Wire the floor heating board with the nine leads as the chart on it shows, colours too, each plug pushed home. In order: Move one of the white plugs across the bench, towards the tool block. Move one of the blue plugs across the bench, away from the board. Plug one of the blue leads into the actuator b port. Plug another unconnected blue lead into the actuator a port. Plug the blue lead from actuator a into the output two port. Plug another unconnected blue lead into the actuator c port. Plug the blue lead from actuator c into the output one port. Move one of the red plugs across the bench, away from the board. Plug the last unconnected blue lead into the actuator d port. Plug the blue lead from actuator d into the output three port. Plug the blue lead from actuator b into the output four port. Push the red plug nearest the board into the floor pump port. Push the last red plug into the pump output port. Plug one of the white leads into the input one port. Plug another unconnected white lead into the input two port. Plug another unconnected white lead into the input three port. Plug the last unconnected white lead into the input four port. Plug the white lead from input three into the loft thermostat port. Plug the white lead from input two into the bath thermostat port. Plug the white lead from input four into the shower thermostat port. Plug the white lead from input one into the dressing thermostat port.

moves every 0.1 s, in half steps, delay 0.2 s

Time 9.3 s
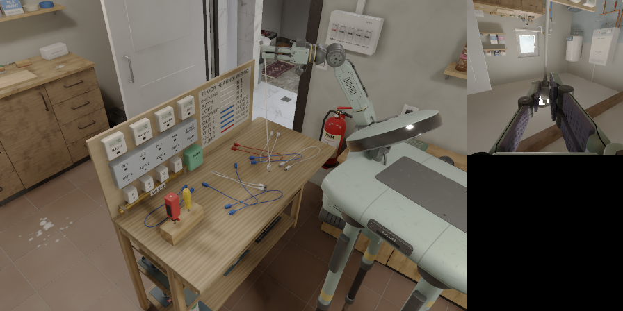C538 R529605550401501517483500401014e635682527

hold
hold
hold
R500500500
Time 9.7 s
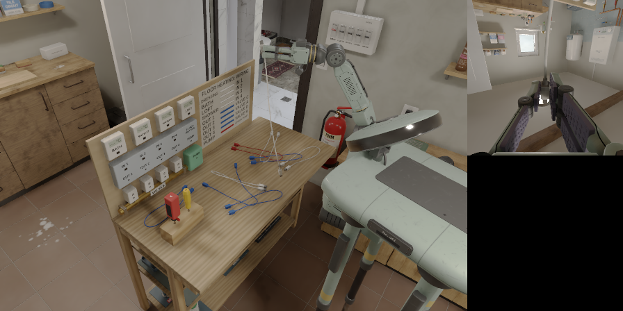C538 R529605551401500517483500401014e635682527

hold
hold
hold
hold
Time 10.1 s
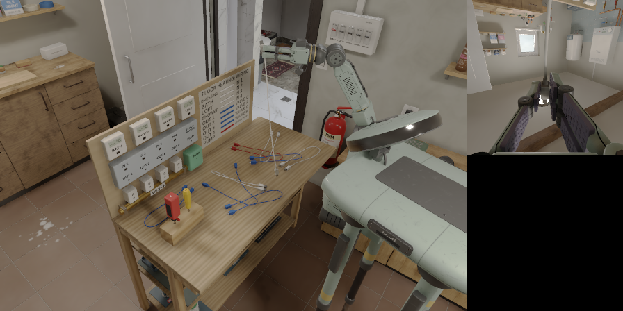C538 R529605551401500517483500401014e635682527

hold
hold
hold
hold
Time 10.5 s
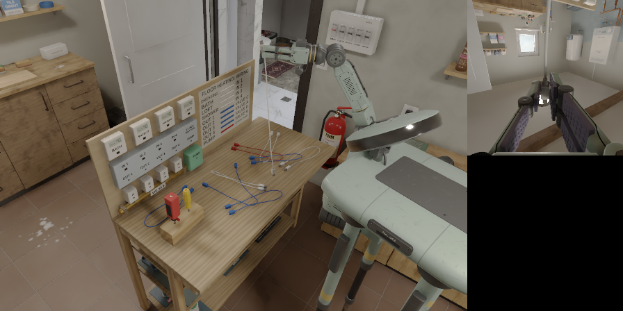C538 R529605551401500517483500401014e635682527

hold
hold
hold
hold
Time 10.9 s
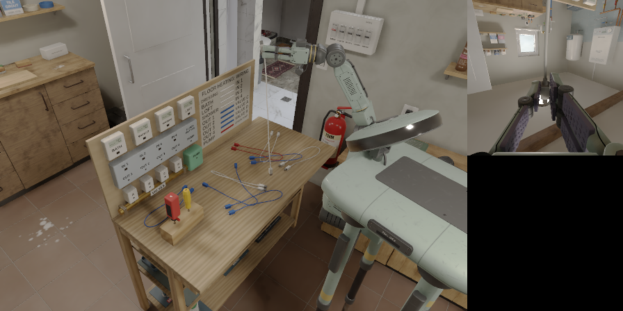C538 R529605551401500517483500401014e635682527

hold
hold
hold
hold
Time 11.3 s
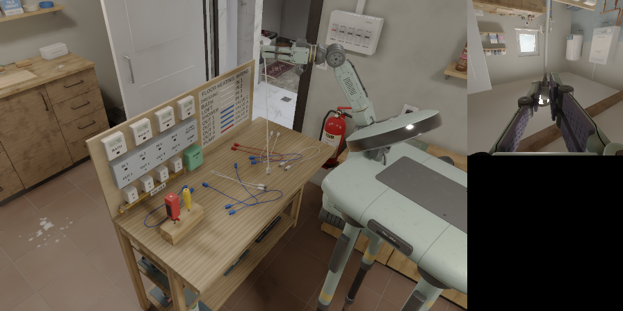C538 R529605551401500517483500401014e635682527

hold
hold
hold
hold
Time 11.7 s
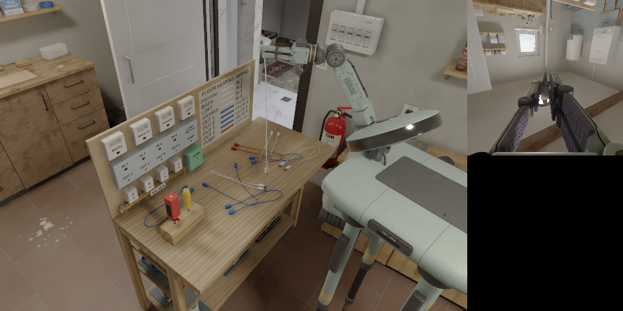C538 R529605551401500517483500401014e635682527

hold
hold
hold
hold
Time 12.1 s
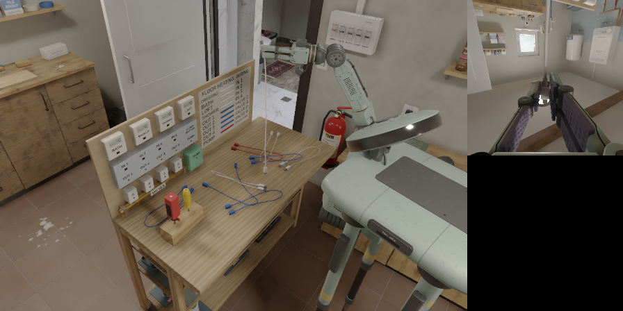C538 R529605551401500517483500401014e635682527

hold
hold
hold
hold
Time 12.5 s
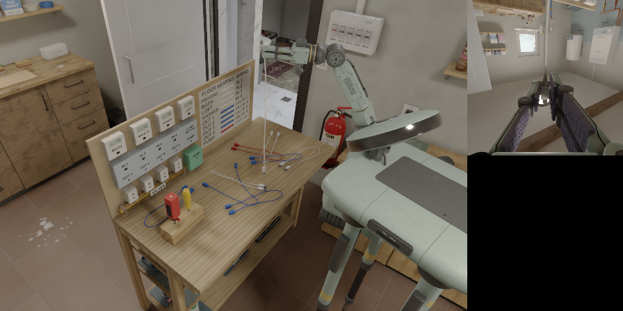C538 R529605551401500517483500401014e635682527

hold
hold
hold
hold
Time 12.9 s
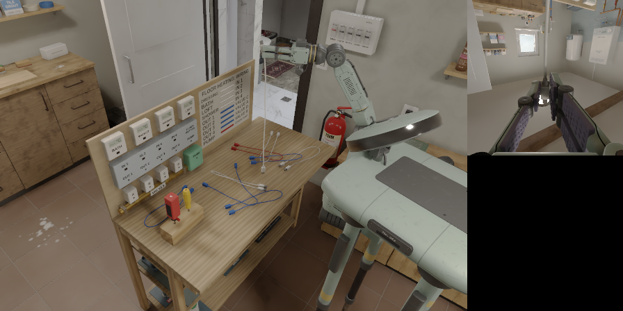C538 R529605551401500517483500401014e635682527

hold
hold
hold
hold
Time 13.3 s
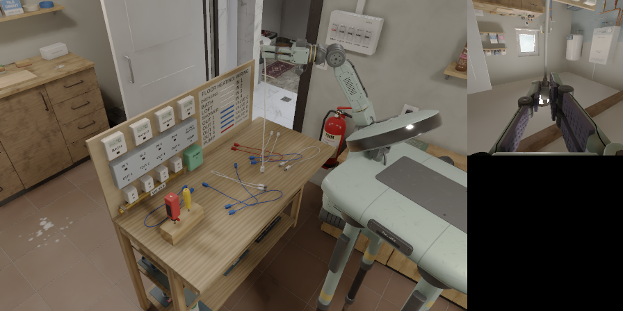C538 R529605551401500517483500401014e635682527

hold
hold
hold
hold
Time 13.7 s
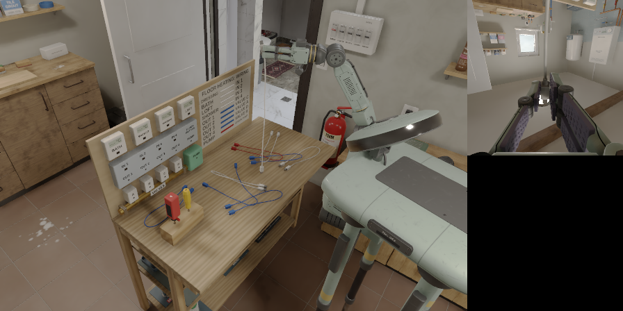C538 R529605551401500517483500401014e635682527

hold
hold
hold
hold
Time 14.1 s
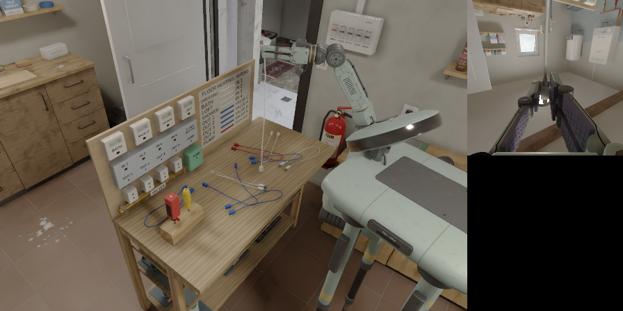C538 R529605551401500517483500401014e635682527

hold
hold
hold
hold
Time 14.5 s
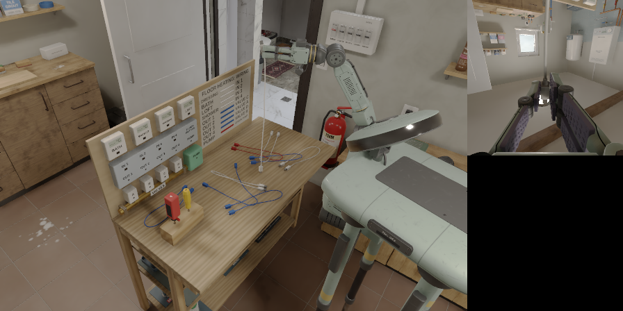C538 R529605551401500517483500401014e635682527

hold
hold
hold
hold
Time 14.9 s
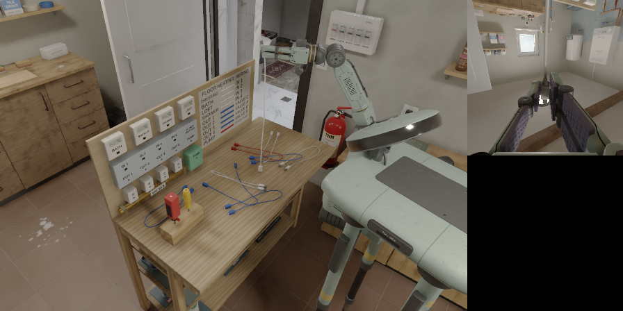C538 R529605551401500517483500401014e635682527

Re494504506
Re476516523
Re458528539
Re446530543
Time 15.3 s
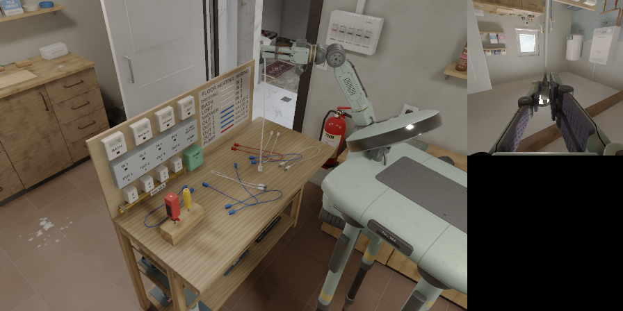C538 R529605551401500517483500401014e633684529

Re441530541
Re436526537
Re431524533
Re426520527
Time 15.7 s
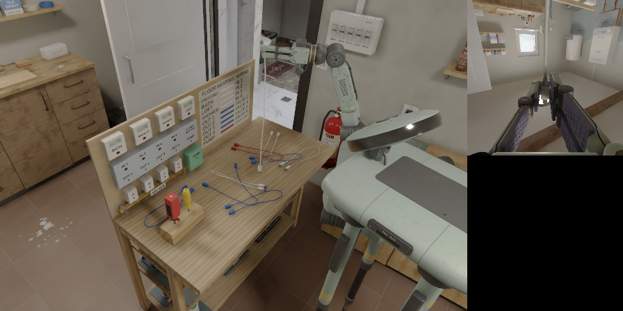C538 R529605551401500517483500401014e620690538

Re425518523
Re422512518
R493502483501494502500e429514514
R477506453501480506500e440522512
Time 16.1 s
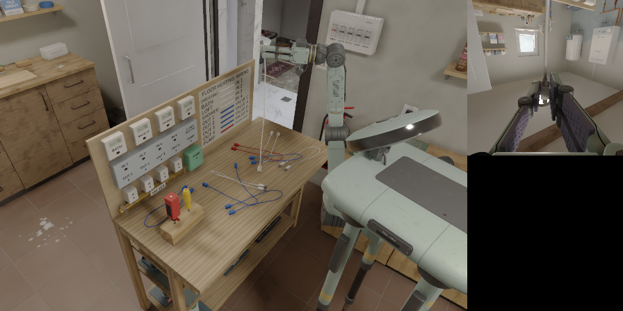C538 R529605551401500517483500401014e608694543

R468510429502470508500e450528510
R465510421501468509500
R465510421500470507500
R464510422500472504500
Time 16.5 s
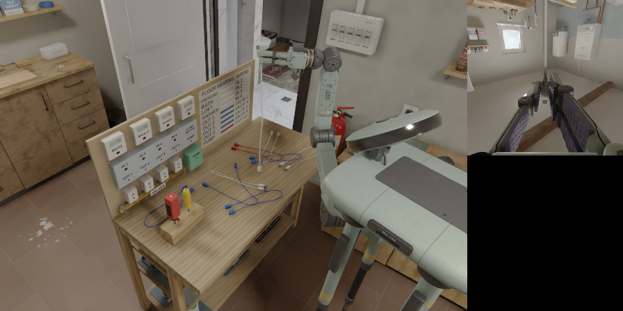C538 R523607537400494498502500400014e592701546

R464510419500474504500
R465510421499476505500
R467510420498478504500
R465512421499482503500e463508496
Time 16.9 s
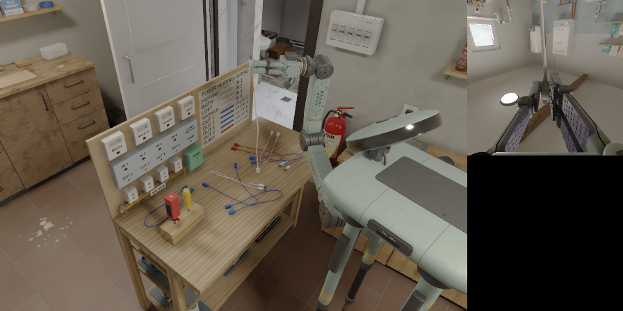C538 R516609522402491481519500402014e584704546

R464510419501484502500e466502494
R466510418501486502500e465500492
R467510420501488502500
R467508420498490501500
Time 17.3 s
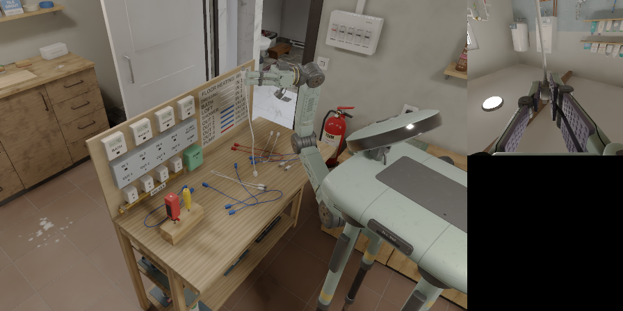C538 R507612502406489467533500406014e573706544

R474528436500492500500
R491568473
R504598502
R505604509501500497500e517594513
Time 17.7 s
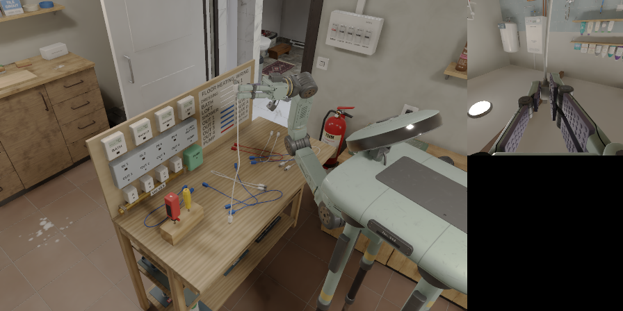C538 R502617488408489462538501407014e568707543

R499602498502502492500
R493600488504506486500
R482600478506510483500
R473588465508512479500
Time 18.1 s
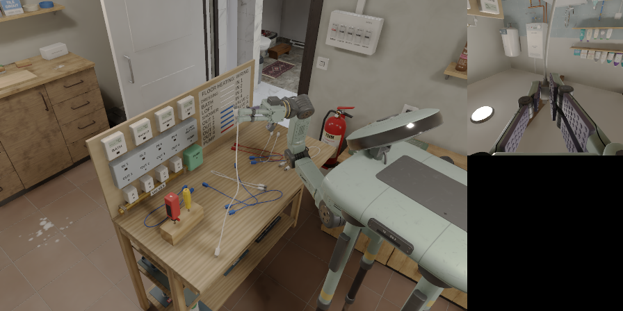C538 R503640489407491464536500407014e570726546

R465574451507514477500
R456568440508518474500
R450564434508520470500e478414494
R448556431505522469500e470392485
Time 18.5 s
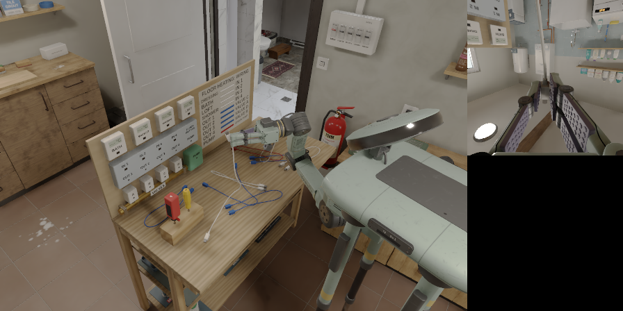C538 R496658480404508473527500404014e572729546

R446552427504524467500
R444550428504524467500
R446550432501526467500
R447556433500528465500
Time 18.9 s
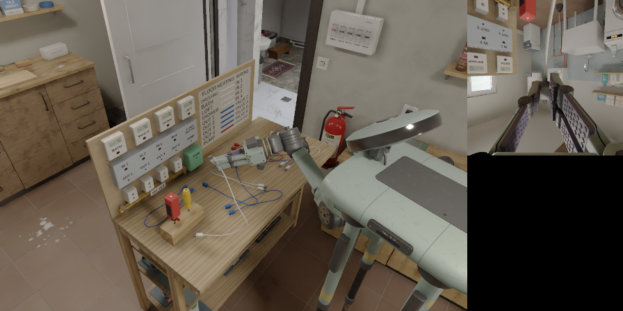C538 R483672463406534493508500400014e561702540

R447562433499528466500
R449572440498528469500e433434421
R456580452495528471500
R465586465493528472500
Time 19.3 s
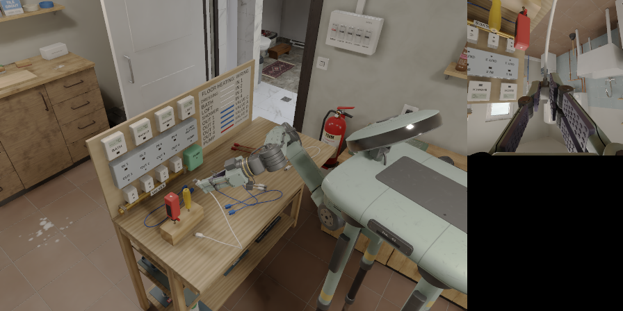C538 R472684450416554510489500401014e549687527

R475592477492528475500
R484598488490532476500e456508461
R491600501490536476500
R500596512489538477500
